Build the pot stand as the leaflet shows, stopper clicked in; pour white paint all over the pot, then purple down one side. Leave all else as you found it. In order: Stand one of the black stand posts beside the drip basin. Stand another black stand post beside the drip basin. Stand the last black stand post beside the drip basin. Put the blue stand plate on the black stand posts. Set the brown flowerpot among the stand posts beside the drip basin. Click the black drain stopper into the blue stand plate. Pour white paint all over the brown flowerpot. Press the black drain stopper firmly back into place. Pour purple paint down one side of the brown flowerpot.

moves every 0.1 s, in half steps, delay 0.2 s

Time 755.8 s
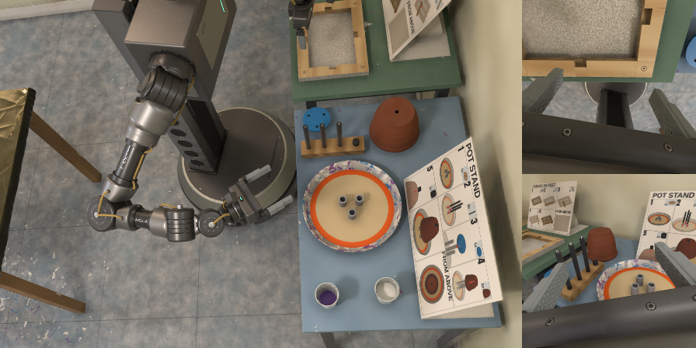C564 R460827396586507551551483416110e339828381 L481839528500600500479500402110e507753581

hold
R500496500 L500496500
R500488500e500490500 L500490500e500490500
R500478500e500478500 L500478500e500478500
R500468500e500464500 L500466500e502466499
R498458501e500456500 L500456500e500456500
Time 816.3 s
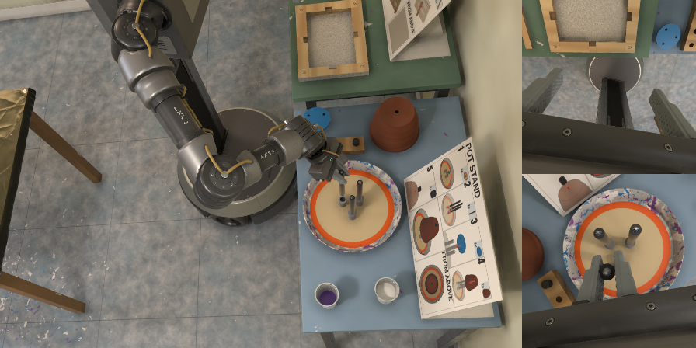C564 R504843399545587481462500408015e434758368 L481787528500600500479500402110e507701581

hold
hold
hold
R500502500
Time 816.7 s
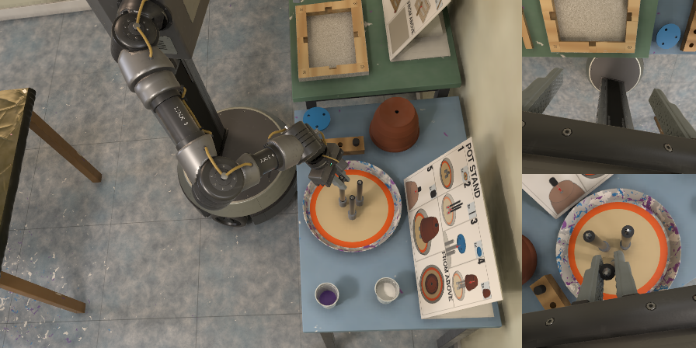C564 R504844399545587480461500408015e433759368 L481787529500600500479500402110e507701581

R501506502
R501510502
R500510500
R500510500
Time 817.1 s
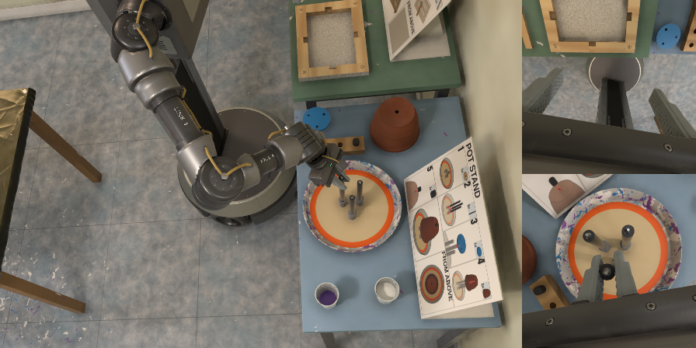C564 R504846399545587480461500408015e433759368 L481787528500600500479500402110e507701581

R500510500
R500512500
R500512500
R500510500
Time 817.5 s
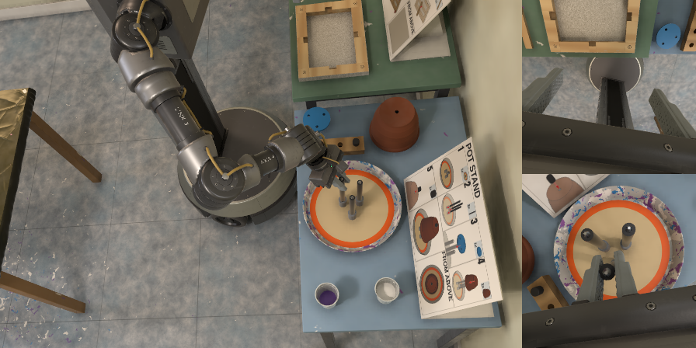C564 R504848399545587480461500408015e433761368 L481787528500600500479500402110e507701581

R498510501
R498510501
R498512501
R500512500
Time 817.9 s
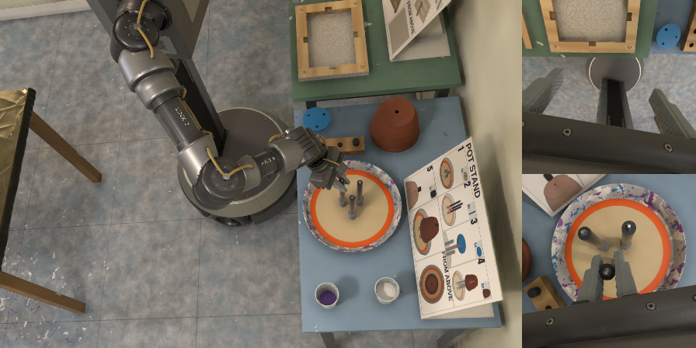C564 R504850399545587480461500408015e433762369 L481787529500600500479500402110e507701581

R500512500
R500510500
R501510502
R499510503
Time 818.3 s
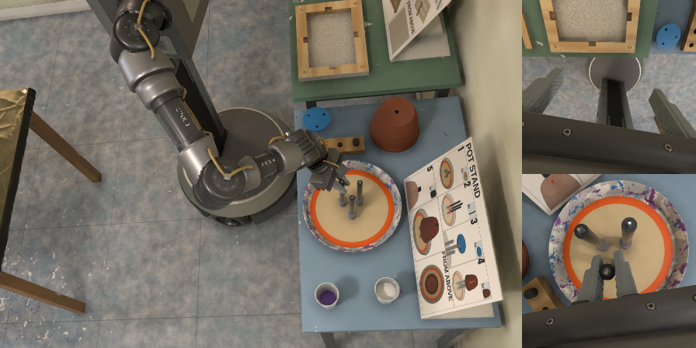C564 R504853398545587480461500408015e433763369 L481787528500600500479500402110e507701581

R498512501
R500510500500500500521
hold
R500500500
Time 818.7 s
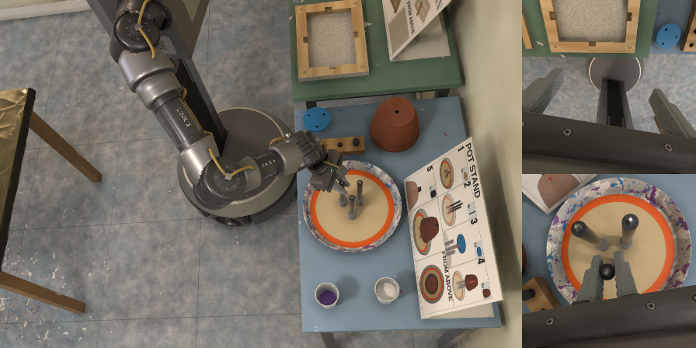C564 R504855399545587480461500408015e433764370 L481787528500600500479500402110e507701581

hold
hold
hold
hold
